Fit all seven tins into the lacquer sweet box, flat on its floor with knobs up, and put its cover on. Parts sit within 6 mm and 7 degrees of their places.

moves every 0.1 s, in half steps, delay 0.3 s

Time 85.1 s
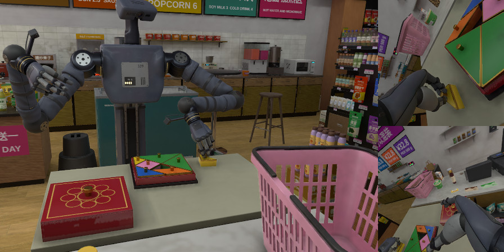C515 R401534506584550520518509402096t515488623i523606624m506606625r490540566l479539559e346579559 L520608553536593506476503597005t515464624i524446625m506443625r490460561l479460555e560564626

L500460500l500500498
L498442499500504500500r500499498l500499498
L492434494500514500500t502485495i498506498r500499498
L485436490500524500500t502484494i498507497m500509496l500499499
L480452487500530500500t502482493i498508497r499499499l500499499
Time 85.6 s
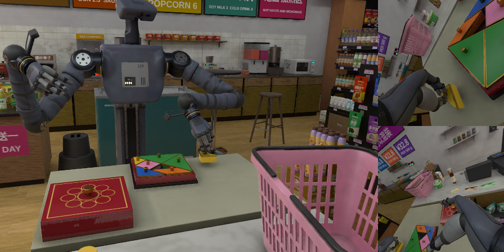C515 R401534506584550520518509402096t515488623i523606624m506606625r490540566l479539559e346579559 L520600553536593505477503597005t515464624i524446625m506443626r490459558l479460552e560562625

L477468484500534500500t502482494r499499499
L475482483500538500500
L477490484500538500500
L480496484500536500500
L478498483500536500500
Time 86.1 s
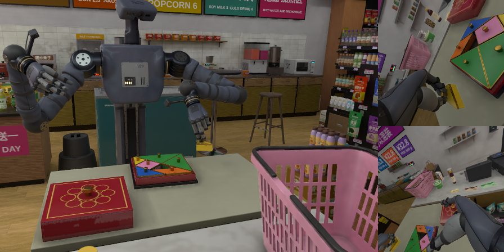C515 R401534506584550520518509402096t515488623i523606624m506606625r490540566l479539559e346579559 L514589549537593494509503600005t515464624i524446625m506443626r490458556l478459551e563556624

L475500483500538500500e511482506
L477500484499538502500
L480500484499538502500
L478500483500538500500
L478498483500536500500
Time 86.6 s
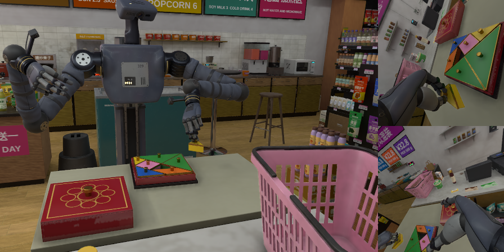C515 R401534506584550520518509402096t515488623i523606624m506606625r490540566l479539559e347579559 L508588544532593482542503591004t515464624i524446625m506443626r490458556l478459551e565552625

L478498483499536502500
L478500483500538500500
L477500484500538500500
L477500484500538500500
L478500483500538500500
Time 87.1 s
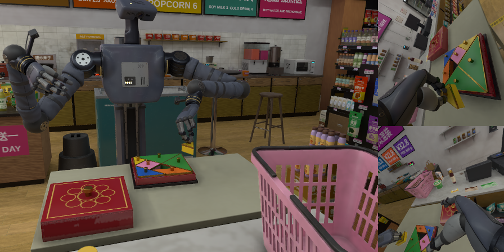C515 R401534506584550520518509402096t515488623i523606624m506606625r490540566l479539559e346579559 L503588539526593473568503573004t515464624i524446625m506443626r490458556l478459551e565550623

L479500481500536500500
L479500481500536500500t501483494m499510495r500499500
L478498483500538500500
L480498484500538500500
L478500483500538500500
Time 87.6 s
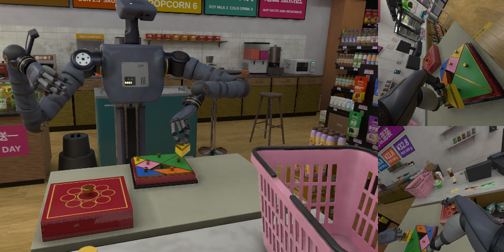C515 R401534506584550520518509402096t515488623i523606624m506606625r490540566l479539559e346579559 L496589534515593466589502546004t515464624i524446625m506443626r490457556l478459551e564549618

L479500481500538500500
L479498481499538502500
L479498481500536500500
L479500481500536500500
L479500481500538500500e475502457
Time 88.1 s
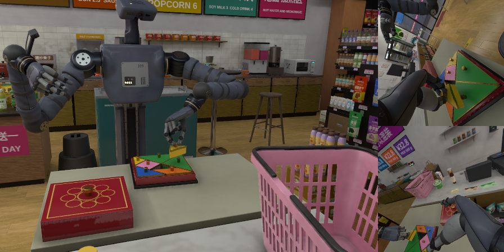C515 R401534506584550520518509402096t515488623i523606624m506606625r490540566l479539559e346579559 L490588528500593463600503509004t515464624i524446625m505443625r490457556l478459551e561549609

L479502481500538500500e474500456
L479504481500536500500e471502456
L478506483500534500500e470502458
L480510484500532500500
L486518486498526499500
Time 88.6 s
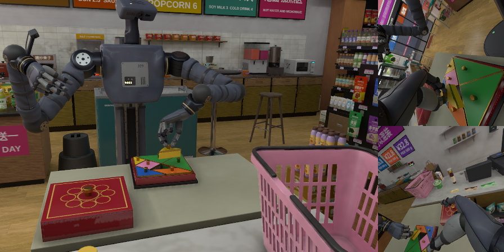C515 R401534506584550520518509402096t515488623i523606624m506606625r490540566l479539559e346579559 L484589524489593465598503478004t515464624i524446625m505443625r490457556l478459551e554550598

L490524490498518499500
L495524496500510500500
L500520500
L500512500
hold
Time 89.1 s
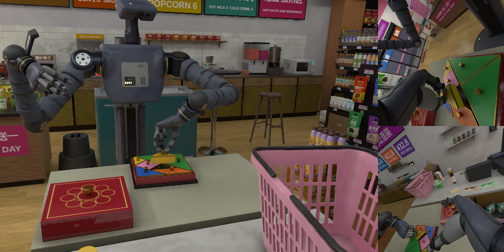C515 R401534506584550520518509402096t515488623i523606624m506606625r490540566l479539559e346579559 L480594520482593467591503458004t515464624i524446625m505443625r490457556l478459551e547552591

hold
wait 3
L502500501500500497500
hold
L499502502498500496500
L499504502499500494500
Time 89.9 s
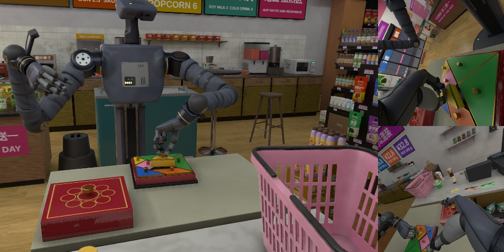C515 R401534506584550520518509402096t515488623i523606624m506606625r490540566l479539559e346579559 L480596520483593467591502458004t515464624i524446625m505443625r490457556l478459551e547553591

hold
L500500500500500497500
L500502500500500497500
L499510502
L500520503
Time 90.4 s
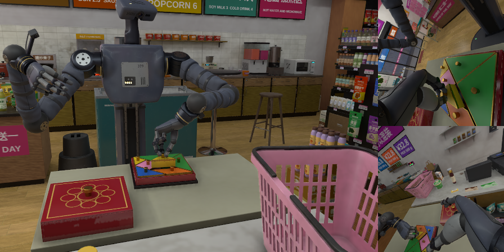C515 R401534506584550520518509402096t515488623i523606624m506606625r490540566l479539559e346579559 L480596521486593467591499458004t515464624i524446625m505443625r490457556l478459551e547552591

L502528501t500483494
L500532500
L500528500
L500522500
L500510500
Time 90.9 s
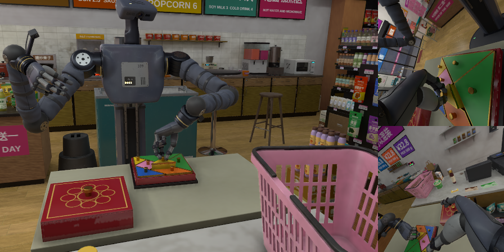C515 R401534506584550520518509402096t515488623i523606624m506606625r490540566l479539559e346579559 L480602521487593467591498458004t515464624i524446625m505443625r490457556l478459551e546555591

hold
hold
hold
hold
Lt500491498i499504499m500505498
L502496501t501500500i500501500m500501500
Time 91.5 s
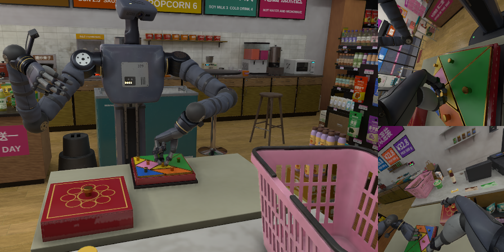C515 R401534506584550520518509402096t515488623i523606624m506606625r490540566l479539559e346579559 L480605521487593467591498458004t515464624i524446625m505443625r490457556l478459551e545556591

L502494501t500501500i500498500m500498500
L500494500t500502500i500497500m500497500
L499492502t500503499i500496499m500496499
L500488503t500507500i501491500m500492500r500501502l500501501
Lt500512500i500485500m500487500r500500504l501503503
Lt500510500m501490500r500501504l501502505
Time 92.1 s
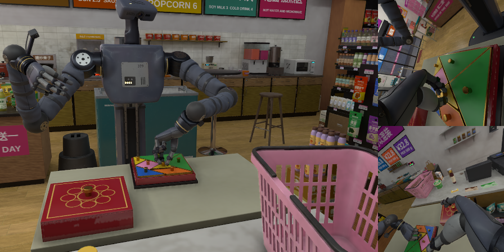C515 R401534506584550520518509402096t515488623i523606624m506606625r490540566l479539559e346579559 L480604521487593467591498458011t515467625i524443625m505440625r490457556l478459551e546556591

L500500500i499493500r500503504
Lr500502504
Rt500504501i500493501m500496500 L500498500r500501504l500499503
Rt500512501i500485501m500488500 L500490500
Ri501486501m500488500 L500476500r500500502l500500502
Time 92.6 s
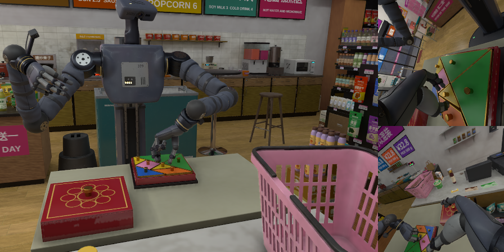C515 R401534506584550520518509402096t515488623i523606624m506606625r490540566l479539559e346579559 L480603521487593467591498458035t515479625i524428625m506428625r490460562l479461556e546555592

Rt500513500i501489500m500488500 L502456501r500500502
Rt500506500i500496500m500490500 L503438502500498500500l500500501e514468498
Rt500506500i500496500m500495500 L509426507500492500500l501500501e522462505
Rt500502500i500501500m501500500 L517422511499486502500e529464515
Rt500509500i500497500m500498500r500500499 L530430516499476502500
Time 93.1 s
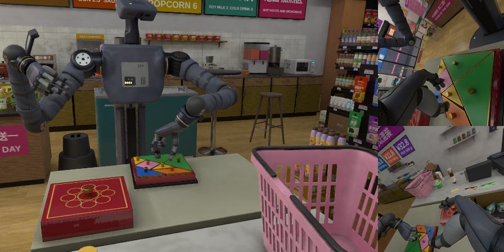C515 R401534506584550520518509402072t515503624i524588626m506591625r490540566l479539559e346579559 L481596521487593467591498458036t515479625i524428625m506428625r490460566l478461559e548551591

Rt500502500i500499500r500500499 L541444522499468502500
Rt500507500i500496500m500495500 L547464527499464502500
Rt500498500i500500499m500499500r500500501 L549482529498462503500
Ri500501500 L549494529498460503500
L548498526499462502500
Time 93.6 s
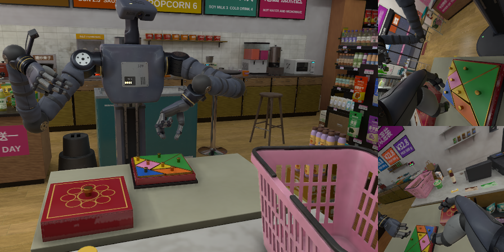C515 R401534506584550520518509402061t515510624i524586626m506586625r490540566l479539559e347579559 L488578525493593463598498478036t515479625i524428625m506428625r490460566l479461559e558544601

L548500526499462502500
L547500527499462502500
L549500529497462500500
L548500526497462500500
L548500526497462500500
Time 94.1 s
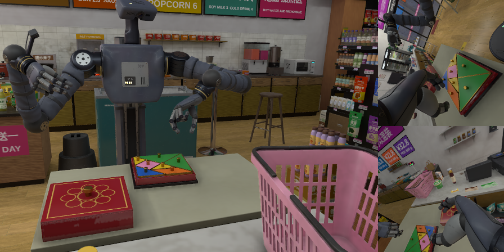C515 R401534506584550520518509402063t515508624i524586626m506586625r490540567l479539559e347579559 L502577532505592462599500514036t515479625i524428625m506428625r490460566l479461559e567541619

L548500526497460500500
L548500526497460500500
L548500526497462500500
L548500526498462499500
L548502526498462499500
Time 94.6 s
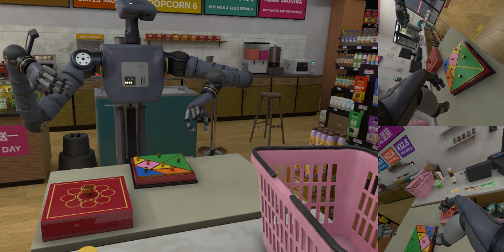C515 R401534506584550520518509402063t515508624i524586626m506586625r490540567l479539559e347579559 L515577540518591463588502548036t515479625i524428625m506428625r490460566l479461559e571537635

L545500523497462500500
L543500524497466500500
L536500519498472499500
L529500515498476499500
L518500509498484499500
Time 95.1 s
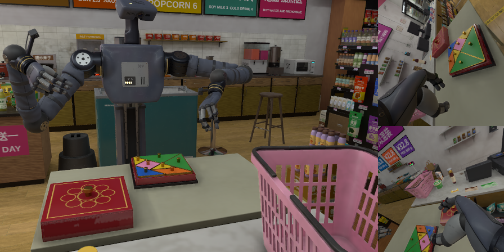C515 R401534506584550520518509402063t515508624i524586626m506586625r490540567l479539559e347579559 L530577547531590470564504577036t515479625i524428625m506428625r490460566l479461559e572533647

L511500506500490500500
L506500502
hold
hold
hold
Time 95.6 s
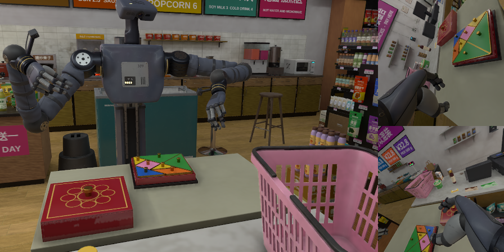C515 R401534506584550520518509402063t515508624i524586626m506586625r490540567l479539559e347579559 L535577550535590474552504585036t515479625i524428625m506428625r490460566l479461559e572531651

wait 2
R504500498497498500500
R511502493493492502500
R518506487489486507500
R525508482484482510500
R532510479478478511500
R538512474473474512500e509486479
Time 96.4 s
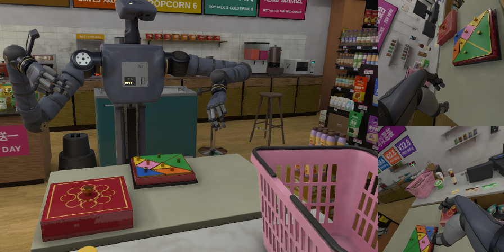C515 R403535505583552522522506403063t515508624i524586626m506586625r490540567l479539559e347578557 L535577550535590474553504585036t515479625i524428625m506428625r490460566l479461559e572531651

R545516469469470513500e507482475
R549520465466468517500e511478473
R551526461463466517500e515476471
R554530458459464519500e515474471
R553536456457464519500e515474471
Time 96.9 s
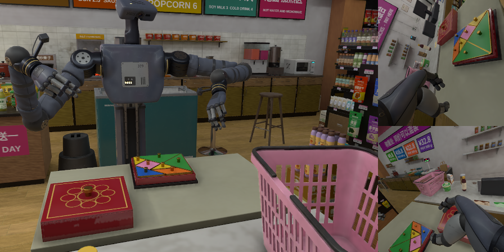C515 R414539497568569526548486413063t515508624i524586626m506586625r490540567l479539559e350573551 L535577550535590474553504585036t515479625i524428625m506428625r490460566l479461559e572532651

R552538454453464521500e515472471
R547542453451464523500e515470471
R544546451451464523500e514468473
R538548449453464524500e513466474
R528548448453466524500e512466476
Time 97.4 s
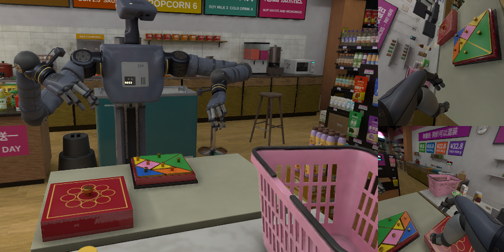C515 R427550484545588514577469445063t515508624i524586626m506586625r490540567l479539559e355565543 L535577550535590474553504585036t515479625i524428625m506428625r490460566l479461559e572532651

R521546448453468524500e510466477
R513544449454470525500e511468480
R506538451460474524500e509468482
R501534454464476523500e507470485
R495528458468478521500e506472487
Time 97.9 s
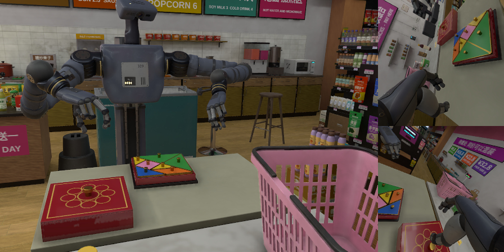C515 R433562471525596488594473481063t515508624i524586626m506586625r490540567l479539559e358556536 L535577550535590474553504585036t515479625i524428625m506428625r490460566l479461559e572532651

R491524463472480519500e505478491
R491518470476484517500e503482492
R493512477483490512500e501486496
R495506483488494508500
R496504492495496503500
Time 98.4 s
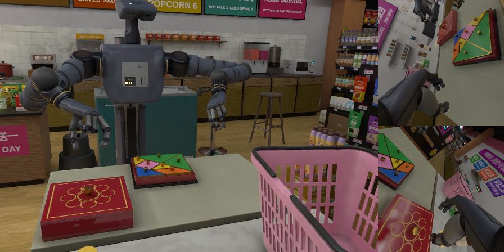C515 R432570458511593464599491508063t515508624i524586626m506586625r490540567l479539559e360549533 L535577550535590474553504585036t515479625i524428625m506428625r490460566l479461559e572532651

R498502499497498500500
hold
R500500500
R500498500
hold
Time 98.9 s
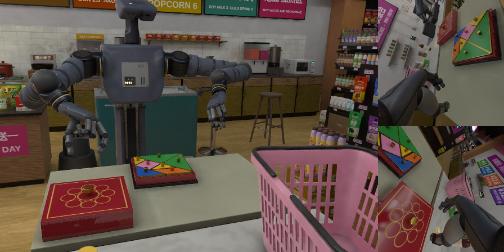C515 R431571455509590457599497513063t515508624i524586626m506586625r490540567l479539559e360548532 L535577550535590474553504585036t515479625i524428625m506428625r490460566l479461559e572532651

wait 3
R500498500500504500500
R500500500500508500500
R502512501500516500500
R502528501500522500500
R502550501500518500500
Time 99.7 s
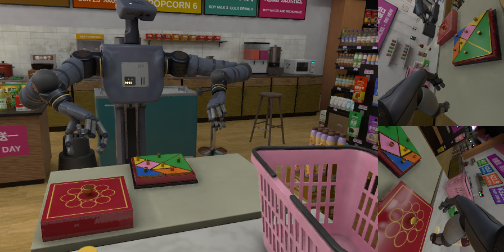C515 R431571455507590457599496510063t515508624i524586626m506586625r490540567l479539559e360548532 L535577550535590474553504585036t515479625i524428625m506428625r490460566l479461559e572532651

R500564500500512500500
R500566500500508500500
R500558500
R499542502
R500526503
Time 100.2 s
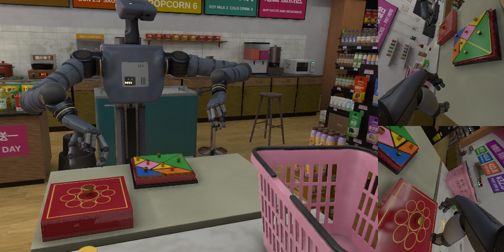C515 R431584455501590456600497496063t515508624i524586626m506586625r490540567l479539559e358555535 L535577550535590474553504585036t515479625i524428625m506428625r490460566l479461559e572532651

R502512501
hold
hold
hold
hold
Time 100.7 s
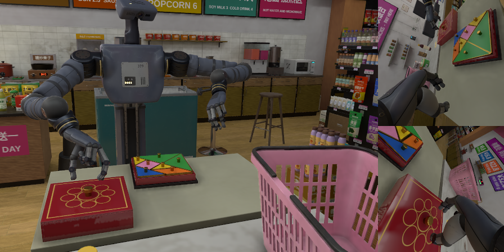C515 R431591455501590456600497495063t515508624i524586626m506586625r490540567l479539559e358557537 L535577550535590474553504585036t515479625i524428625m506428625r490460566l479461559e572532651

R500506500t500505500i500496500m500495500
R500514500
R498526499t500505500i500496500m500495500
R498536499t500504500i500495500m500495500
R498536499t500504500i500495500m500495500
R500530500t500504500i500495500m500495500
R500522500t500504500i500495500m500495500
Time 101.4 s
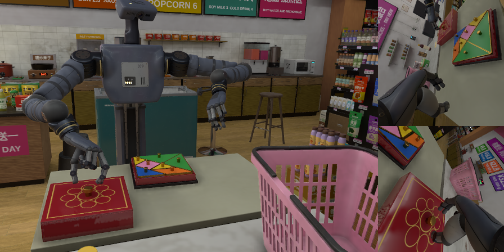C515 R431597455501590456600497496050t515514624i524580626m506578625r490540567l479539559e359559537 L535577550535590474553504585036t515479625i524428625m506428625r490460566l479461559e572532651

R500516500t500504500i500494500m500495500
Rt500504500i500494500m500495500
Rt500504500i500494500m500495500
Rt500504500i500494500m500495500
Rt500504500i500494500m500495500
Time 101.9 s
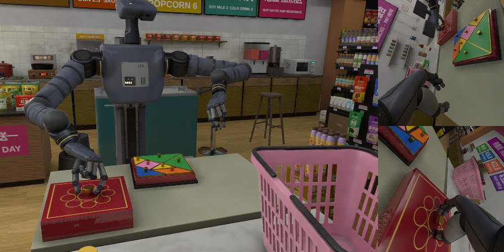C515 R431601455501590456600497495037t515519624i524572626m506571625r490540567l479539559e360561538 L535577550535590474553504585036t515479625i524428625m506428625r490460566l479461559e572532651

R500500500t499504500i500494500m500495500
Rt499504500i500494500m500495500
Rt500505500i500494500m500499500
Rt500505500i500493500
Rt500504499i499497499m500497499r500500499
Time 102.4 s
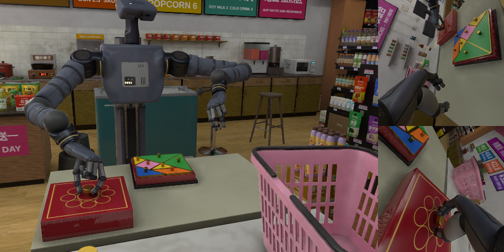C515 R431601455501590456600496496023t515526624i524562626m506564626r490540567l479539559e360561538 L535577550535590474553504585036t515479625i524428625m506428625r490460566l479461559e572532651

Rt501513496i499493497m500493497r500500497l500500499
Rt502520494i498490496m500489496l500500497
Rt502517495i499492497m500492497r500500497
Rr500500497l501501497
Rr500500497
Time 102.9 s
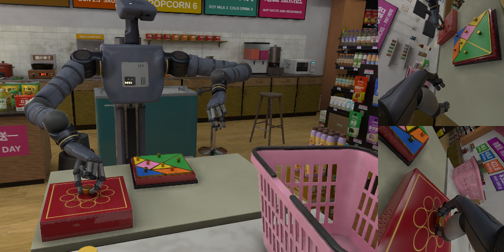C515 R431601455501590456600496495019t515527624i524560625m507562625r490540563l479539556e360561538 L535577550535590474553504585036t515479625i524428625m506428625r490460566l479461559e572532651

R500498500t501516496r500500497l501501498
R500490500r500500497l500500498
R502476501
R502452501t501517495r500501497l500500498
R503434505t501519494i498491497m499491497
R511424522t502522493i498490497m499490496l500501498e483472492
R521428537500502500500i498490496r499501499e482474493
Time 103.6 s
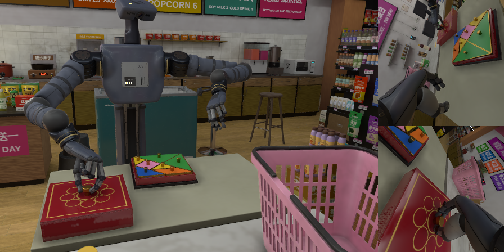C515 R431597455501590456600497496019t515527624i524560625m507562625r490540559l479540553e359560538 L535577549535590474553504585036t515479625i524428625m506428625r490460566l479461559e572532651

R536444557l500501499
R547460573500502500500r500501499
R555478585
R559490590500502500500
R560496594r499502499
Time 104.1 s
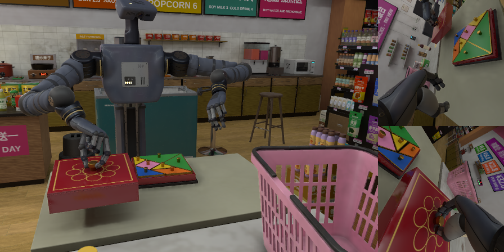C515 R437582464501590456600497494018t515528624i524559625m506562625r490541557l478541551e356556537 L535577550535590474553504585036t515479625i524428625m506428625r490460566l479461559e572532651

R562496595500502500500
R561498597
R559498596502502501500
R560498594
R560500594500502500500
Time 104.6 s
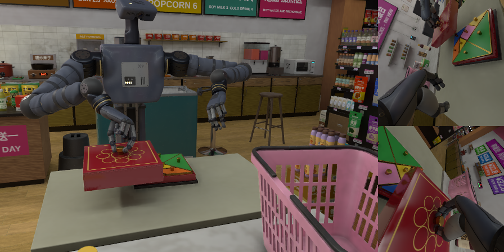C515 R454580491500590456600497493018t515528624i524559625m506562625r489543556l478542551e359560538 L535577550535590474553504585036t515479625i524428625m506428625r490460566l479461559e572532651

R559500590501502498500
R557500586501502498500
R550504578500502500500
R544508571
R533516555
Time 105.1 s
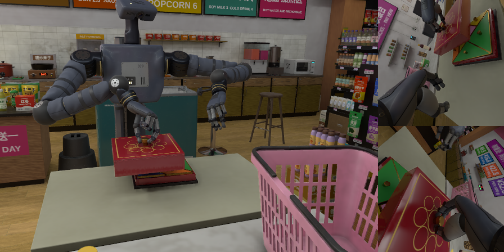C515 R470580516499590456599497490018t515528624i524559625m506562625r489543556l478542551e372566538 L535577550535590474553504585036t515479625i524428625m506428625r490460566l479461559e572532651

R524524540t501522493
R512526520500502500500
R504520508
R499510502
hold
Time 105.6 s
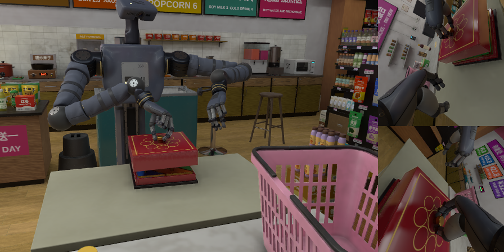C515 R478585529498590456599497489018t515528624i524559625m506562625r489543556l478542551e381571541 L535577550535590474553504585036t515479625i524428625m506428625r490460566l479461559e572532651

hold
hold
hold
R500500500
R500504500499500502500
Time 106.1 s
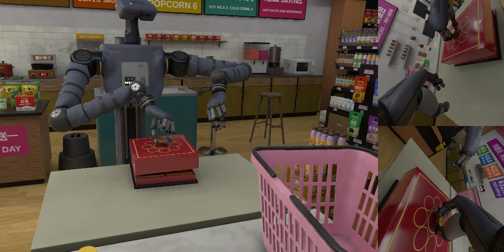C515 R478587529498590456599497489018t515528624i524559625m506562625r489543556l478542551e381572541 L535577550535590474553504585036t515479625i524428625m506428625r490460566l479461559e572532651

R499508502
R499510502496500502500
R498512499
R498510499496502502500
R499508502
R500506503
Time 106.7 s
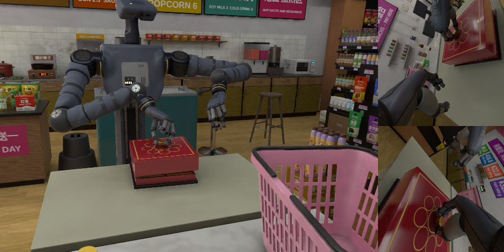C515 R478590528497589454599498489018t515528624i524559625m506562625r489543556l478542551e381573542 L535577550535590474553504585036t515479625i524428625m506428625r490460566l479461559e572532651

hold
hold
hold
hold
hold
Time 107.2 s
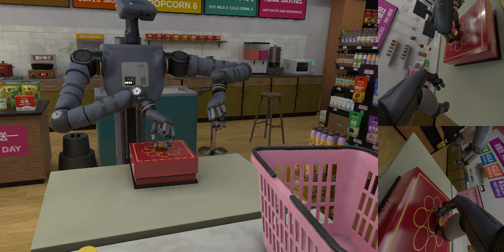C515 R478591528496588454599498488018t515528624i524559625m506562625r489543556l478542551e381573542 L535577550535590474553504585036t515479625i524428625m506428625r490460566l479461559e572532651

R500500500
R499504502499500502500
R499510502
R499514502
R500520500
R500524500
R500520500
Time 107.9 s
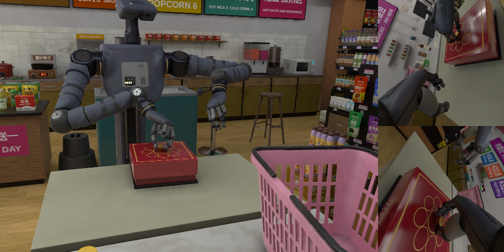C515 R478594528495588453599499488018t515528624i524559625m506562625r489543556l478542551e380574543 L535577550535590474553504585036t515479625i524428625m506428625r490460566l479461559e572532651

R499512502
R499504502
hold
hold
Rt501523492i498491497m500489495
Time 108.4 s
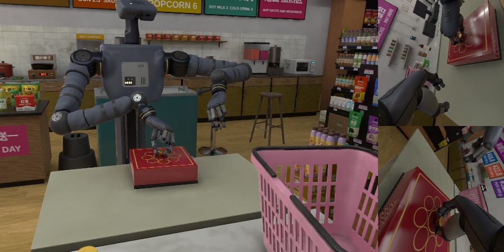C515 R478598528495588453599499488018t515528624i524559625m506562625r489543556l478542551e379576544 L535577550535590474553504585036t515479625i524428625m506428625r490460566l479461559e572532651

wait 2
Rt500512497i499495499m499494498
Rt500499500i500499500m499500500
R500494503t500498500i500501500m500501500
R500494503t500498500i500503500m500503500
R500494503t500497500i500504500m500504500
R499494502t500493500i500510500m500508500r500499502l500499501
R499492502t500487500i500519499m500515500r501496503l501497503
R499492502500500500500t500490500i499516500r500499505l501498505
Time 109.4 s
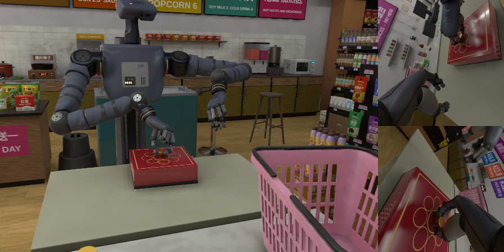C515 R478598529495588453599499488024t515525624i525563626m506565626r489543556l478542551e380576544 L535577550535590474553504585036t515479625i524428625m506428625r490460566l479461559e572532651

R500494503i499508500r500499504
Rr500501505l500500502
Rl500500502
Rr500500503
Rr500500502l500500502
